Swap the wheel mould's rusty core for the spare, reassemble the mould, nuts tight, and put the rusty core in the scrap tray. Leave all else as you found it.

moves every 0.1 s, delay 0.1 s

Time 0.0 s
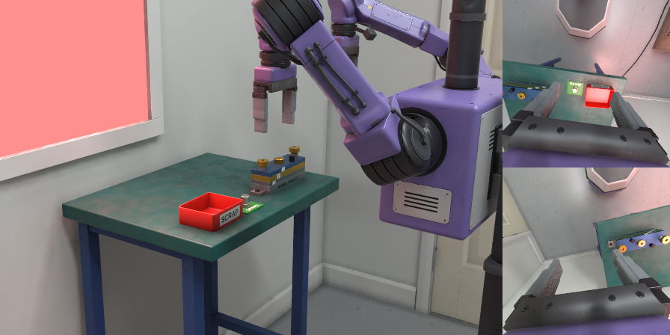C516 R563570695500600500442500419094e639547685 L515577595500600500442500419094e518512511

hold
B505500500
B519500500
B535500500
B547500500
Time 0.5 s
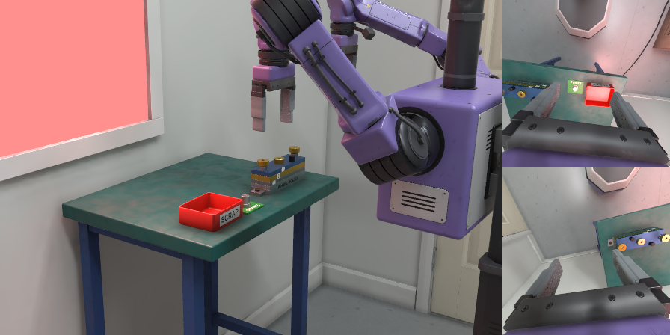C516 R559569698499600500442500419094e634547689 L511576597499600501442500419094e512512515

B549500500
B541500500
B524500500
hold
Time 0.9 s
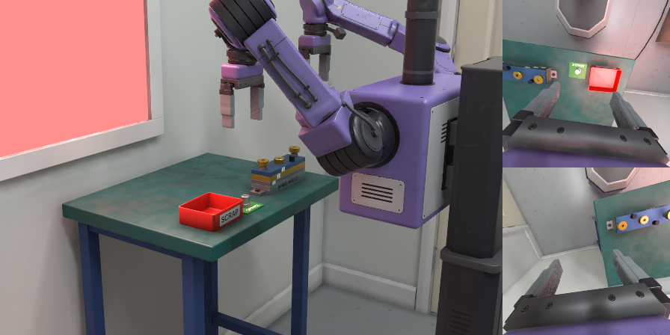C516 R544571709501600499442500419094e623548697 L496577608501600500442500419094e501512523

hold
hold
hold
hold
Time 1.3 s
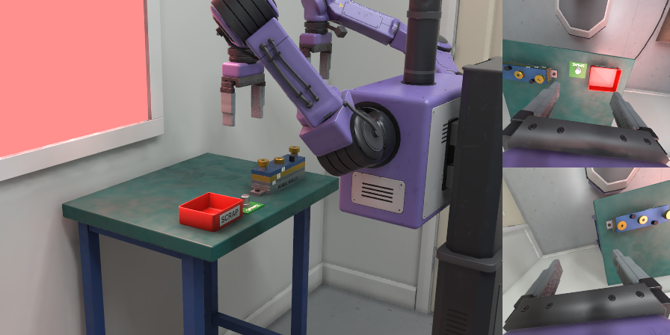C516 R545569708500600500442500419094e621547698 L498576607500600500442500419094e499512524

hold
hold
hold
hold
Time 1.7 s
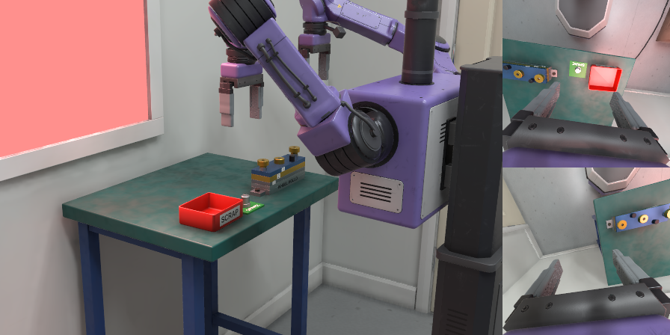C516 R545570708500600500442500419094e621547698 L497577608500600500442500419094e499512524

R499501501501498500500
R499502503502495500500
R500504504504490500500
R500505506505486500500
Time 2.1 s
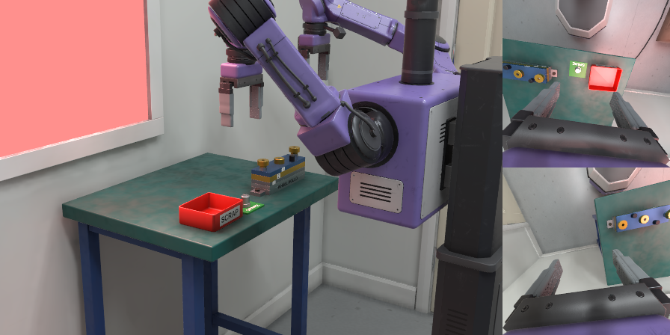C516 R544570709500600502445501416094e621548698 L497577608500600500442500419094e499512524

R499507508507481500500
R498508510508476499500
R498509512510471498500
R497510513512467497500
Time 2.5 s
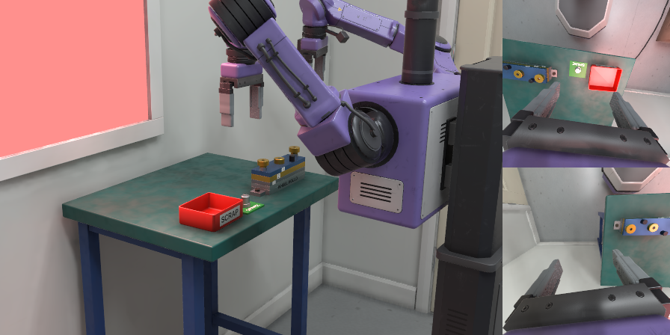C516 R544573712499600510467509406094e623548698 L497577608500600500442500419094e499512524

R496512514513462496500
R495513515514458495500e508500499
R494513515515453493500e510498498
R493513515517450492500
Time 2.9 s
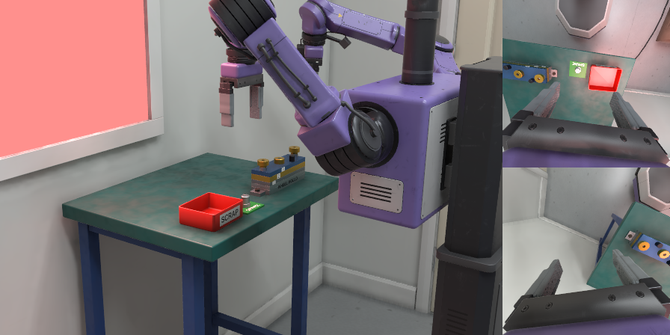C516 R542577716496597524511524404094e625548698 L497577608500600500442500419094e499512524

R491513514518446490500
R488514512520442487500
R485514510522438485500e510502499
R482513508524435483500e511501498
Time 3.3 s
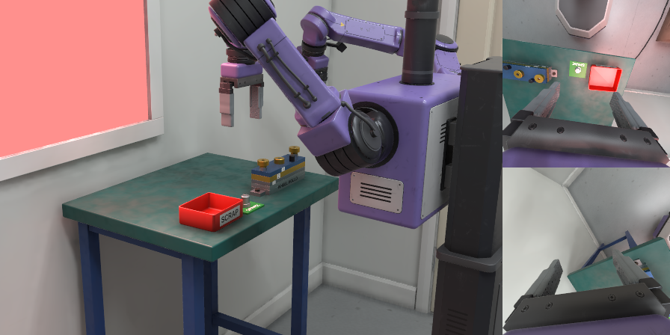C516 R539581721488591539567537436094e628549698 L497577608500600500442500419094e499512524

R477511504528431482500e512501498
R471508499533428481500e512503498
R464503492539424480500e512503498
R456497484546421480500
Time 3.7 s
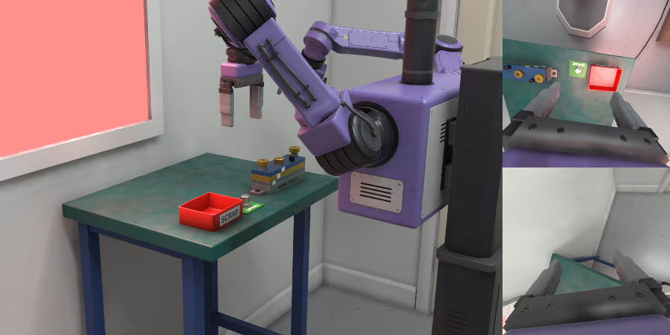C516 R530584721468579552595528516094e631549697 L497577608500600500442500419094e499512524

R447487476554420481500
R440476470560423485500e504499499
R435463465564429491500e498494499
R434452460566436497500e492488498
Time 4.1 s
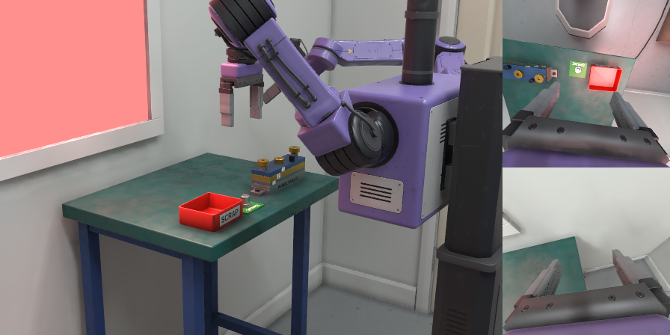C516 R513579713433553551548478585094e633549697 L497577608500600500442500419094e499512524

R438447453566441501500e490487498
R444446444565444504500e488486498
R454450434564446505500e488486498
R465459426563447506500e487485497
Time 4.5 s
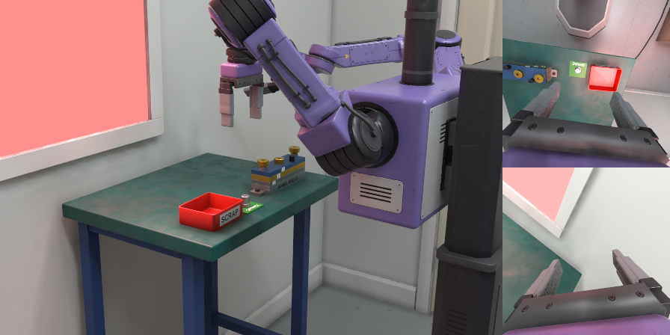C516 R494562696406521525498421561094e629544696 L497577608500600500442500419094e499512524

R477473420562448505500
R489489420562449503500
R500505423561449501500
R511519431560450500500
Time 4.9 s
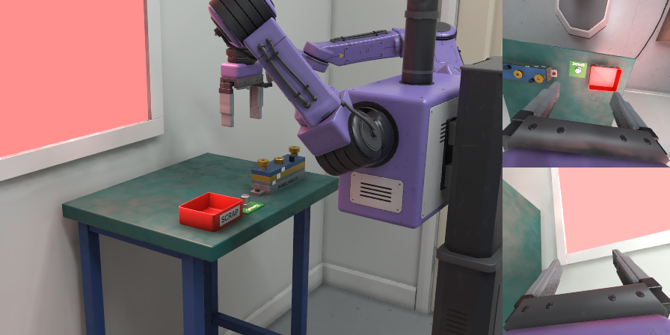C516 R489556671403514480487401491094e625539695 L497577608500600500442500419094e499512524

R520531441558451498500
R528541454556453497500
R533547467554454495500
R537550482551456493500
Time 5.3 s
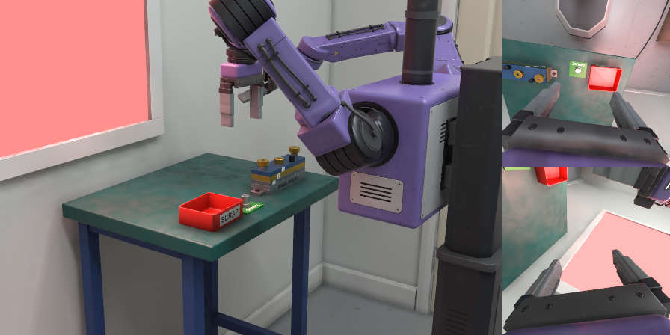C516 R496565655420535451504422437094e622535693 L497577608500600500442500419094e499512524

R540550496549458491500
R541547508546460490500e490488493
R542544519543462489500e490489494
R540538527540465488500e491490494
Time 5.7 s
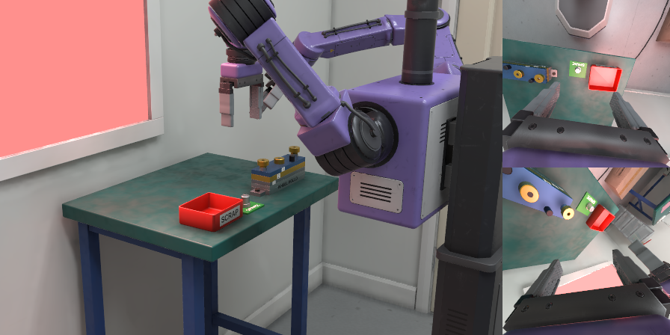C516 R510583654452572450540467415094e619530691 L497577608500600500442500419094e499512524

R538531534537468487500e491489494
R535524537534471486500e491490493
R532517538530474486500e492490494
R529512538527477486500e493491494
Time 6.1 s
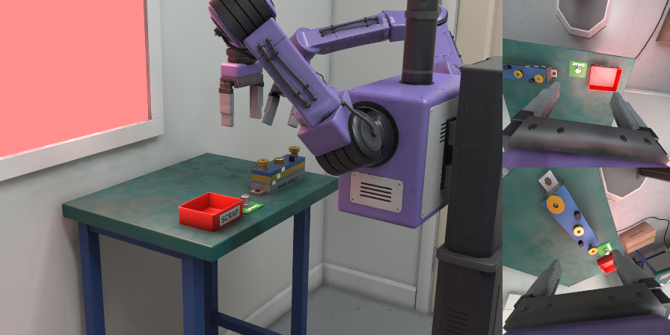C516 R522592665478593470566492425094e617527689 L497577608500600500442500419094e499512524

R525507536524480487500e494492494
R521504533520484489500e495493495
R517500529517487490500e495494495
R513499523513490492500
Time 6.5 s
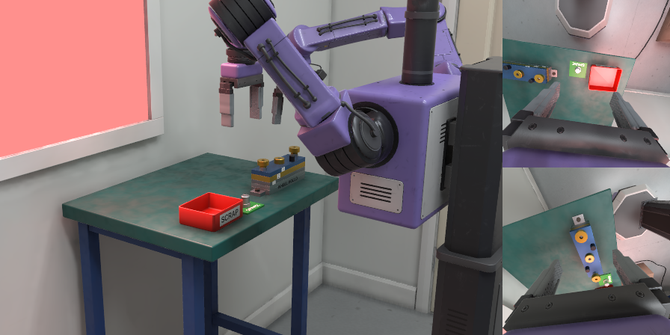C516 R529594676494599490579499439094e615525687 L497577608500600500442500419094e499512524

R510498518510492494500
R506499511507495496500
R503499506
hold
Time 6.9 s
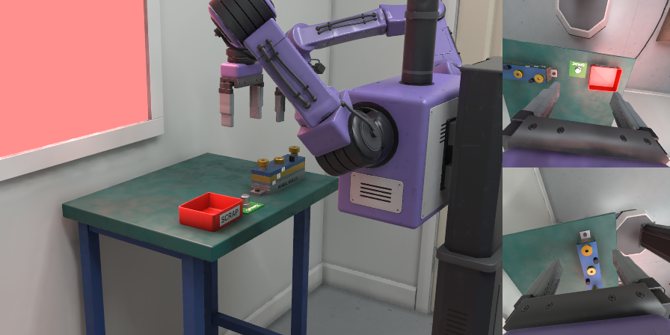C516 R532594681500600500584500445094e615524686 L497577608500600500442500419094e499512524

hold
R500501500500504500460 L501502503500508500460
R500502500500509500460 L503504508500518500460
R499504499500518500467 L506508516500536500464
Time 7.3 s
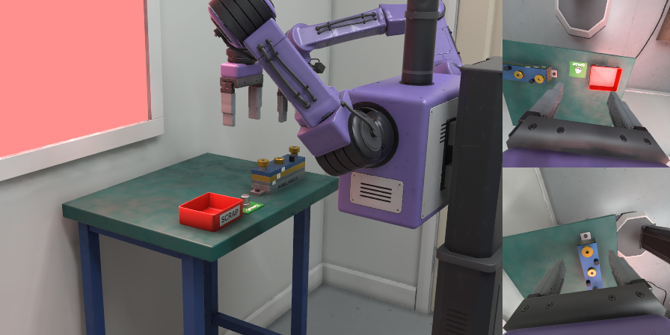C516 R532594681500600500582500443054e614524686 L497577608500600500436500423054e499512525

R498506498500527500500 L508512524500552500500e479519525
R498509497500537500500e493489491 L510516530500566500500e475526531
R498511497500545500500e492487489 L511518533500573500500e474531535
R498512497500549500500e490486487 L512518534500576500500e477533537
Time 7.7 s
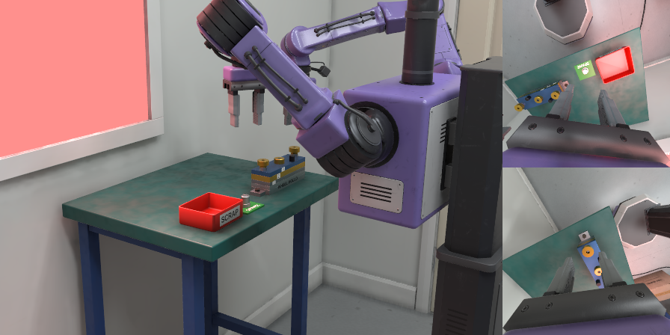C516 R532597680500600500557500418046e613520683 L500581617500600500403500476046e492519534

R498511497500550500500e489484484 L513518534500577500500e480535538
R498512497500550500500e488484483 L513518534501577500500e483537538
R498512497500551500500e487484482 L513518534501577500500e486538538
R498512497500551500500e486485481 L512518534501576500500e489539538
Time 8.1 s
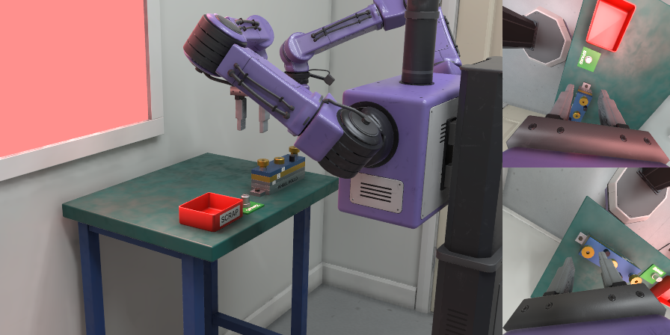C516 R531601679500600500504500400046e609515678 L504587628500600500418500557046e486531546

R499512498500551500500e486485480 L512518533500576500500e493541538
R499512499500550500500e485486479 L511520532500577500500e496542537
R500513499500550500500e484487479 L511521530500577500500e498544535
R500513499500551500500e483488479 L510523527501577500500e500545531
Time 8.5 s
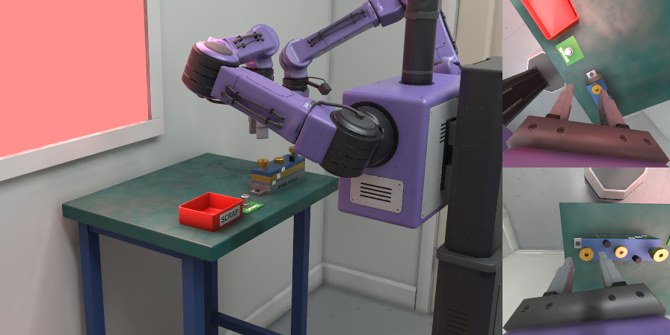C516 R530605679500600500450500413046e604511671 L507593639500600499489501599046e484544558

R500512499500551500500e483489478 L508525523501577500500e501547527
R500512500501549500500e483491478 L506529517501577500500e501549521
R500511500501545500500e484492480 L504532512500576500500e500551515
R500510500500537500500e486495484 L502533506500570500500e500548509
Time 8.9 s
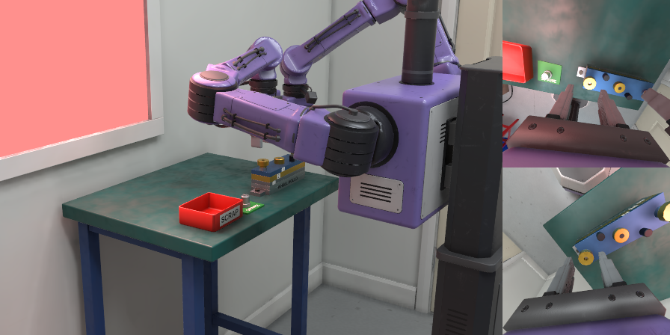C516 R531609679501600500412501452046e599508664 L509602645500600500568500574046e484559566

R500509500500528501500e489496488 L501531503500560500500e500543505
R500508500500517501500 L500524501501542500500e500532501
R500506500 L501517500501525500500e500523499
R500504500 L501510500e500512499
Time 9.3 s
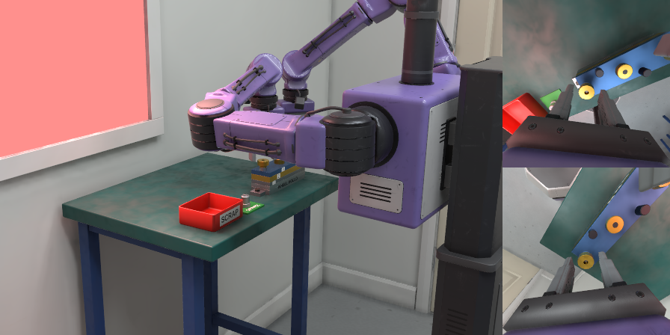C516 R530611679500600500403500476046e596507661 L509611646500600500596500527046e484571567

hold
L500502500
hold
hold
R500500499500475499460 L500500500500475500460
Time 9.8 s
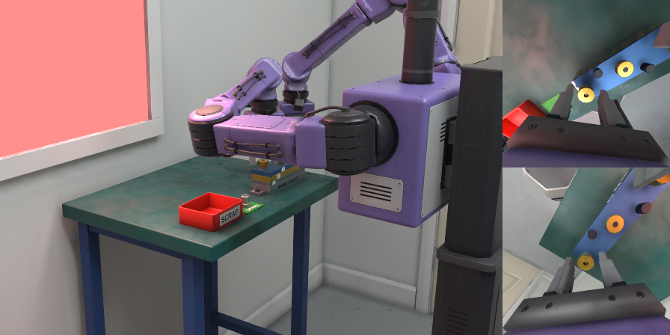C516 R530612679500600500403500476046e595507661 L509612646500600500597500524046e484572567

R501500499499450499460e515512525 L500500500499450500460e499481499
R501500499499428499468 L500499501499428500462
R500500499499421500500e522523540 L500499501500421500500e500471498
R500500499499419500500 L499499501500419501500
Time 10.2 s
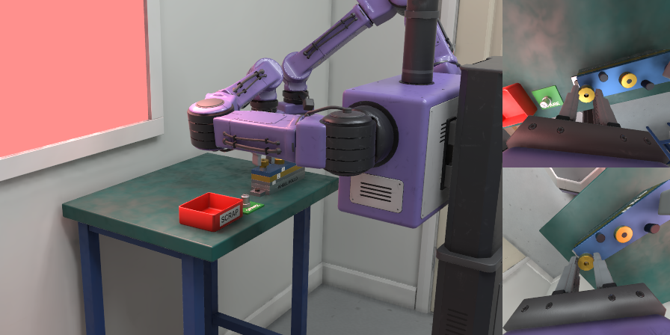C516 R531612679501600500427501432028e600511670 L509612646500600500573500568029e483565567

R500500499499418500500 L499499500500419501500e502471498
R500500499499418500500 L499499500500419501500
R500500499499418500500e517531534 L499499500500419501500e505471499
R500500499499419500500 L499499499500418500500
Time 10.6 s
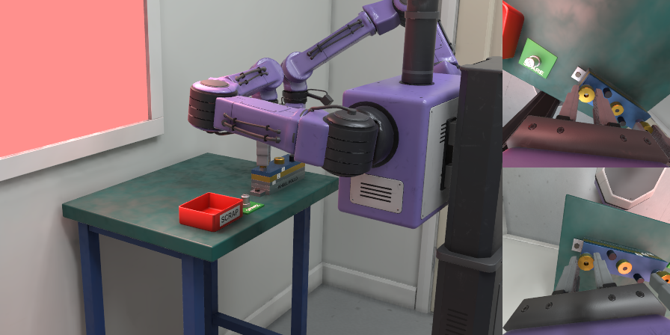C516 R531612679501600501508501400028e605519681 L510612646500600500493500600029e484556566

R500500499499419500500 L499500499500418500500e508470500
R500500499499419500500 L499500499500419500500
R500500499499419500500 L499500498499419500500e511471501
R500500500499419500500 L499500498499419500500
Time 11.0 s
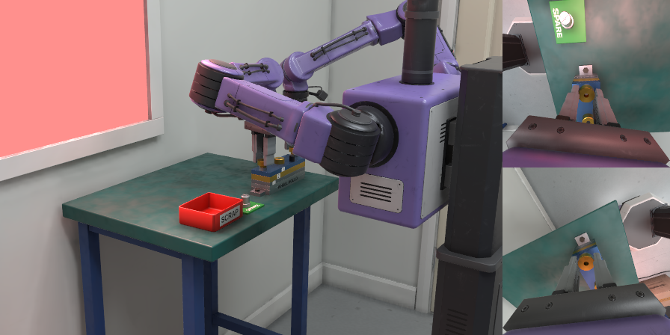C516 R531612679500600501576500435028e608526687 L509612646500600500424500565029e486548566

R500500500499419499500e507529518 L499500498499419500500e515471502
R500499500499419499500 L500500498499419500500e517471502
R500499500500419499500 L500500498499419500500
R500499500500419500500 L500500498499419500500e521471503
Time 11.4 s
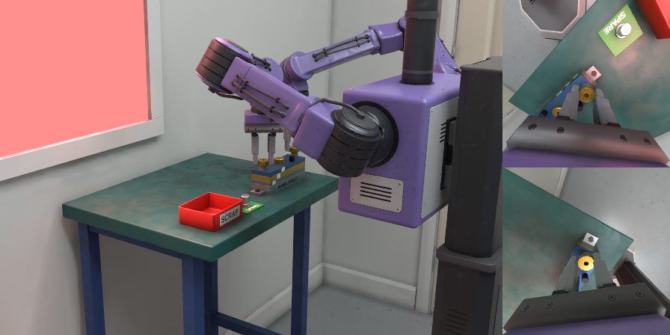C516 R531612679500600500596500529028e611537694 L509612647500600500404500471029e492537567

R500500500500419500500 L501500498499419500500
R500499500500419500500 L501500498499419500500e525473505
R500499500500423500500 L501500498500423500500
R500500500500444500500 L501500498499444501500e519483504
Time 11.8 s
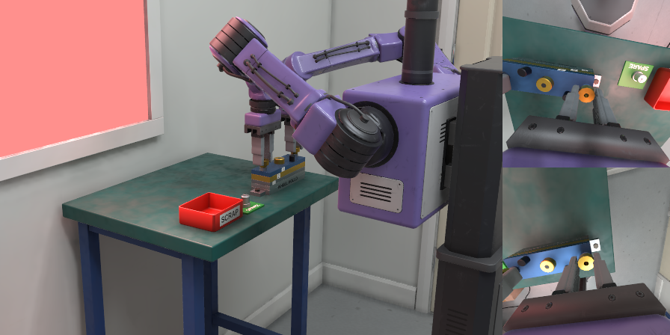C516 R531612679501600500547500588028e611542696 L509612646500600500453500412029e497529568

R500500500500468500500 L501500499499468501500
hold
hold
hold
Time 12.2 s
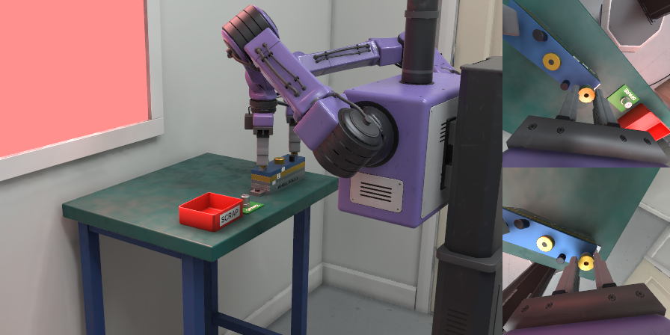C516 R531612679501600500499500600028e611545698 L509612646499600500501500400029e502525569

hold
R500500499500525500510e500498499 L501500499500525500510
R500500499500550500500 L501500499499550499500
R500500499500571500500 L500500500499571499500e475524495
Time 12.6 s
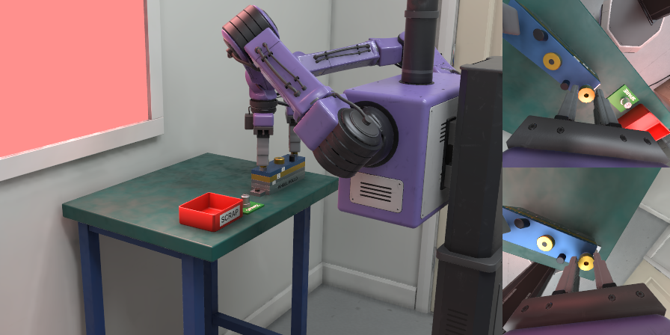C516 R531612679501600500509500600038e611545697 L509612646499600500490500400039e500527568

R499499500500579500500 L499500500499579500500
R500500500500580500500e498479491 L499500500500580500500e475529496
R500500500500581500500 L500501500500581500500
R501500500501581500500 L501500500500581500500e479532497
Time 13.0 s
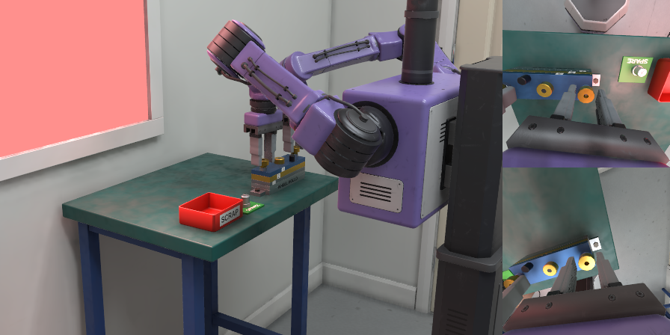C516 R531612679500600500581500558038e611538695 L509612646500600500419499442039e493536567

R500499500501581500500e496476487 L500500500500581500500
R500499500501581500500 L500500500500581500500
R500500500500581500500 L499500500500580500500e487530499
R500500500500581500500 L500500500500580500500
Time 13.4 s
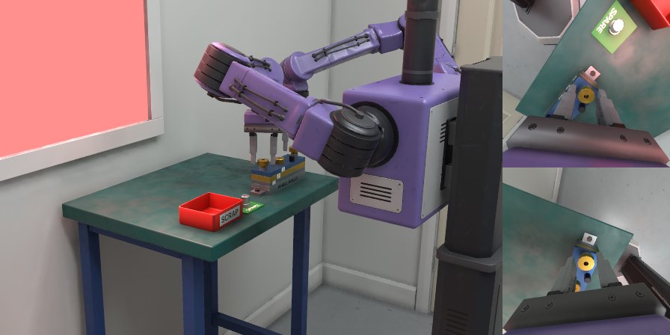C516 R531612679500600500596500473038e609530690 L509612646500600500404500528039e487545566

R500500500500581500500e490472480 L500500500500581500500e490531500
R500500500500581500500 L500500499499581500500
R500500500500581500500 L500500500499581500500e493533501
R500500500500581500500 L500500500500581500500
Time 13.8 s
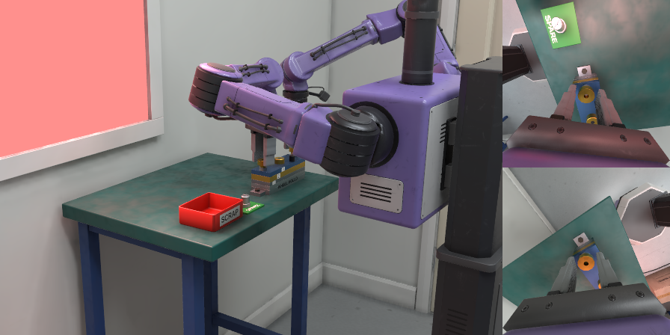C516 R531612679500600500539500408038e606521683 L509612646500600500461500592039e484555566

R500500500500581500500e484473468 L500500500500581499500e496532502
R500499500500581500500 L500500500500581500500
R500499500500581500500e482476465 L500500499500581500500e499530503
R500500500500580500500 L500501500500581500500
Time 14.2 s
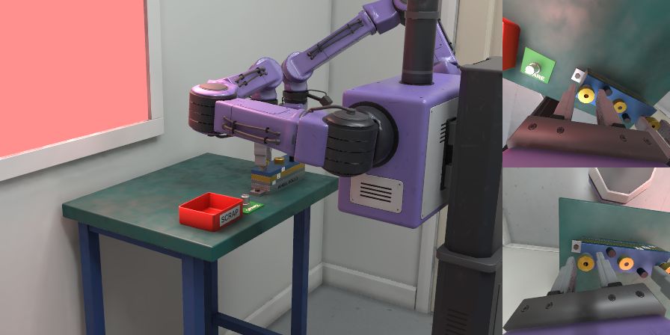C516 R531612679500600500462500407038e602514675 L509612646500600500538500593039e483562567

R500500500500576500500 L500501500500576500500e502531503
R500500500500556500500 L500500500500556500500
L500500500
L500500500500512500500
